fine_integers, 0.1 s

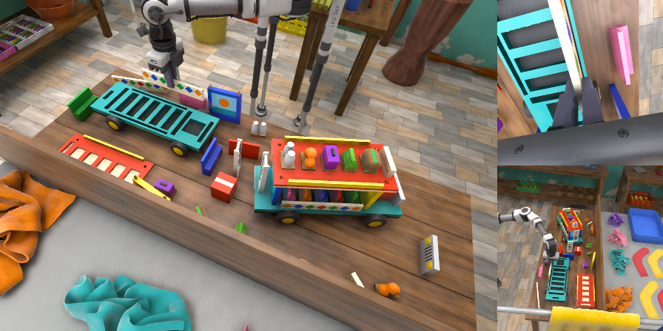R 788 -273 155, 0 1 -100, -99 10 0, 7. Base. Camera 1389 127 721, -56 -12 -82, -30 95 6
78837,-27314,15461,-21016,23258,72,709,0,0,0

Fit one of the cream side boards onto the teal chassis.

79126,-31473,13819,-20998,23246,-9,5,0,0,0
